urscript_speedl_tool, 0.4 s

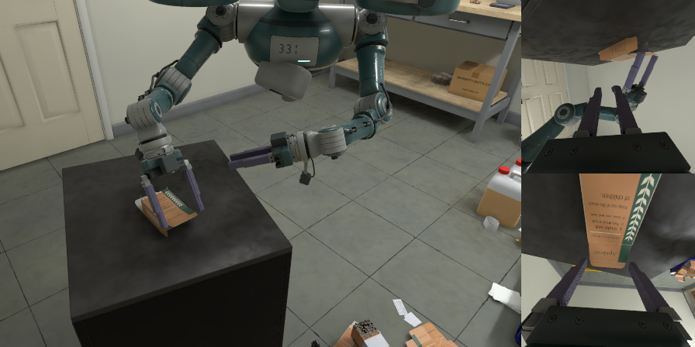R -159 545 643, 33 87 -37, 75 0 66, 80. L -48 473 753, -95 30 7, -8 -2 -100, 24. Camera 608, 2 56 83, 100 -3 0

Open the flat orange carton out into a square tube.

speedl(in_tool([-0.028, -0.001, -0.166, 0.00, 0.00, 0.00]), a=5) # right
rq_move(0) # right
speedl(in_tool([0.000, 0.000, 0.000, 0.00, 0.00, 0.00]), a=5) # left
rq_move(178) # left
